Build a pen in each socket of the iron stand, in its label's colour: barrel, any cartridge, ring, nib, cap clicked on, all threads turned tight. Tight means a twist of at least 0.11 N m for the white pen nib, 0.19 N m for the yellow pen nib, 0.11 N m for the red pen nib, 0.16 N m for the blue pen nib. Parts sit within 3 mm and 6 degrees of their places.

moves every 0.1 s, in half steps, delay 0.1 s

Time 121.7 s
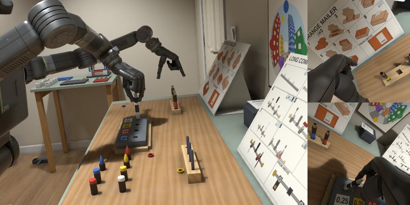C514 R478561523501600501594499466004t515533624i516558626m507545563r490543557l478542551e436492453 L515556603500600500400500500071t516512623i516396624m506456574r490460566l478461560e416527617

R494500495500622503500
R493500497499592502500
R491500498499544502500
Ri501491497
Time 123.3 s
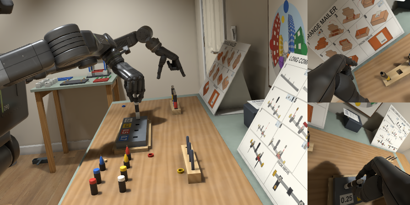C514 R477561523499600500589501454008t516530624i515562626m507545564r490543557l479541552e440506459 L515556603500600500400500500071t516512623i516396624m506456574r490460566l478461560e416527617

R498496499500382500500r499500503l501498503
R497496500500382500500m499499507r500498506l500499505
R496498499500384500500m499500505r500499504
R497498497503390500500t499500500m499501504r500500503l500500503e498536432
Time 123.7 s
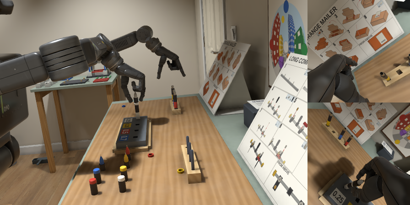C514 R477561523499600499594501535011t516528624i515566626m507544569r490541562l479539556e443513437 L515556603500600500400500500071t516512623i516396624m506456574r490460566l478461560e416527617

R500498497503398500500m500500502r500500502
R501498498502402501500m500500502r500500502l500500502
R498498499502404501500m500500502r500500502
R498498499500404500500m500500502r500500502e506540518
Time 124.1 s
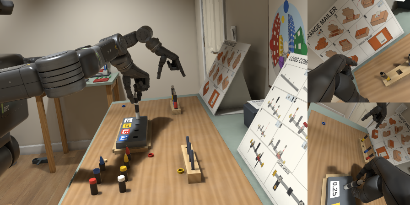C514 R477561523500600499548501588012t515528624i515566626m506544572r490541564l478539559e443520427 L515556603500600500400500500071t516512623i516396624m506456574r490460566l478461560e416527617

R498498499500402500500m500500502r500499501
R498498499500398500500e510524564
R498500499500394500500m500500501
R498498499501392498500e503496608
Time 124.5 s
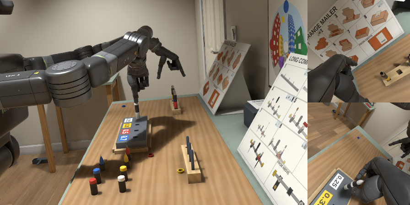C514 R477561523499600499481501598012t515528624i515566626m506544574r490540566l478540559e445527434 L515556603500600500400500500071t516512623i516396624m506456574r490460566l478461560e416527617

R496498499503396500500e496472617
R497496497503432500500
R498496496
R498496493498496499500
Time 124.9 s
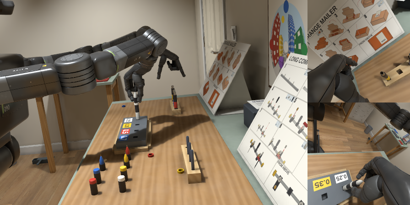C514 R477561524499600501430499571012t515528624i515566626m506544574r490540566l478540559e445525453 L515557603500600500400500500071t516512623i516396624m506456574r490460566l478461560e416527617

hold
hold
hold
R498498499500506500500t500504500i501493500e500494497
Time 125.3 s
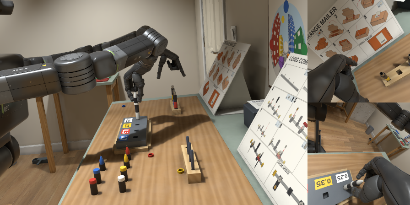C514 R477561523500600500429500571012t515528624i515566626m506544574r490540566l478540559e444524454 L515556603500600500400500500071t516512623i516396624m506456574r490460566l478461560e416527617

R498498499500512500500t500505500e498490486
R498498496501514498500i501493499
R497498497501514498500t500504500i501493499
R497498497500516500500t500502499i500495499
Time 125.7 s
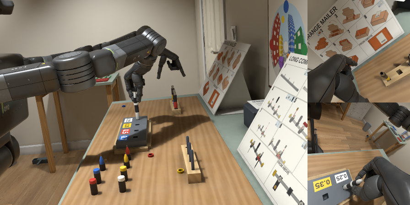C514 R477561523500600500435500576005t515532625i516560626m506544574r490540566l478540559e445523451 L515556603500600500400500500071t516512623i516396624m506456574r490460566l478461560e416527617

R498498499500522500500t501507498i501492498m500500498r500500498l501500499
R500500497498554499500t502512496i502489496m500500497r500500497l501500497
R498500496498588499500i502489496m500500497r500500497e497486408
R497498495501606498500t502513496i502488496m500500497r500500497l501500498
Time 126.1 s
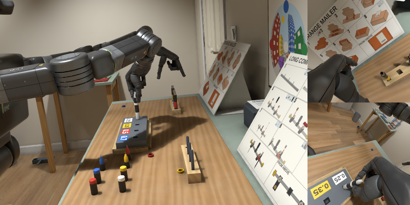C514 R478561523500600499459501591004t515532624i516558626m506544572r490540564l479540557e445523444 L515557603500600500400500500071t516512623i516396624m506456574r490460566l478461560e416527617

R495496496503604500500m500500497r500500497l501500498
R496496499503598500500m500500497r500500497l500500498e482438452
R497498500503590500500t503512497m500500497r500500497l500500498
R497498500501586498500
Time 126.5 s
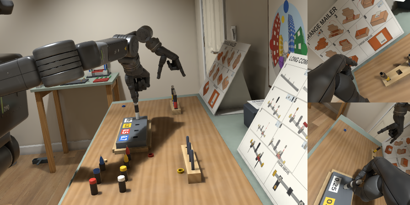C514 R477561523500600499528501596003t514533624i516558626m506544568r490540560l479540554e443514428 L515556603500600500400500500071t516512623i516396624m506456574r490460566l478461560e416527617

R498498499500586500500t503508498i501492498m500500497r500501498l500501498e479422519
R497498497500586500500t503507498i501493498m500500497e488446534
R497498497502590501500t503510497i501491497e497476539
R498498499502602501500t503511497i501490496m500501498r499501499l500501499
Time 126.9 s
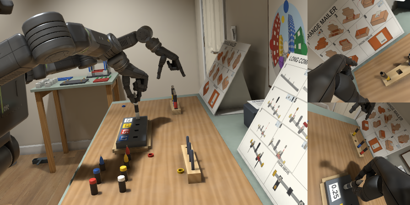C514 R477561523500600499577500564004t514532624i516558626m507544565r491541558l479541552e439500430 L515556603500600500400500500071t516512623i516396624m506456574r490460566l478461560e416527617

R498498499500612500500t503512497i502489496
R497498500498616499500r499501499l500501499
R497498500498616499500t503513496r500501499e504520603
R497498500500618500500e516568598
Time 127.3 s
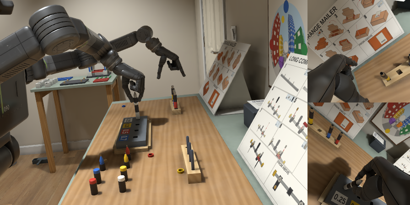C514 R478561523500600500600500492004t514532624i516558626m507545563r490542557l478542551e438496445 L515556603500600500400500500071t516512623i516396624m506456574r490460566l478461560e416527617

R497500497502618501500e512582597
R495500496500618503500t504512497r500501499
R494498498499600502500
R491500498499560502500
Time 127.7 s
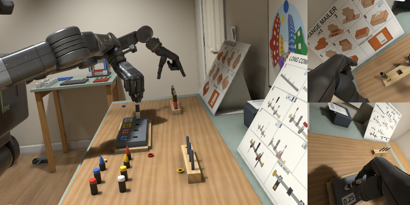C514 R478561523500600501563500422004t515533624i517558626m507545563r490542556l478542551e440508464 L515556603500600500400500500071t516512623i516396624m506456574r490460566l478461560e416527617

Rt503510497i501490497m500500499
Rt502507498i500494498
Rt502506498i500495498m500499501r500500501l500499501
R498498499m500499503r500499502l501499502
